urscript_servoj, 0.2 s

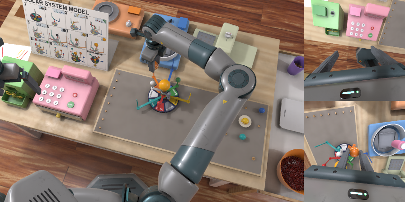R joints 104 41 -105 93 -79 84 -8, 653 -258 178, 0 0 -100, 85 -53 0, 38. L joints 107 50 -83 119 -70 102 -109, 493 247 304, 0 0 -100, 0 -100 0, 128. Torso joints 634. Base. Camera 83 -232 1177, 37 -1 -93, -4 -100 -1
servoj([1.8217, 0.7116, -1.8283, 1.6155, -1.3862, 1.4649, -0.1382]) # right
rq_move(179) # right
servoj([1.8750, 0.8731, -1.4454, 2.0718, -1.2239, 1.7851, -1.8939]) # left
rq_move(0) # left
set_torso([0.634])
set_base([0.000, 0.000, 0.0000])

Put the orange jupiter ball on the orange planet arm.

servoj([1.8133, 0.7130, -1.8305, 1.6200, -1.3937, 1.4562, -0.1349]) # right
rq_move(255) # right
set_base([0.000, 0.000, -0.0002])
